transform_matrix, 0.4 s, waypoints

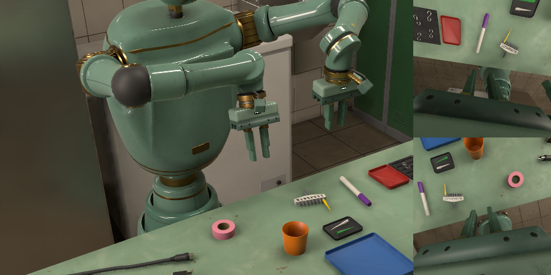R 462 -24 990, 27 -9 -96, -21 -98 3, 24. L 514 176 1026, -6 2 -100, -22 -98 -1, 24. Camera 1418 -772 1695, -75 47 -47, 57 82 -8
right matrix: 0.941 -0.207 0.269 0.462 -0.189 -0.978 -0.089 -0.024 0.281 0.033 -0.959 0.990; gripper: 0.024
left matrix: 0.973 -0.222 -0.063 0.514 -0.221 -0.975 0.021 0.176 -0.066 -0.007 -0.998 1.026; gripper: 0.024

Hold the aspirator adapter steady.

right matrix: 0.802 -0.372 0.468 0.496 -0.317 -0.928 -0.195 0.079 0.507 0.009 -0.862 0.914
left matrix: 0.913 -0.396 -0.092 0.583 -0.395 -0.918 0.036 0.084 -0.099 0.004 -0.995 0.915
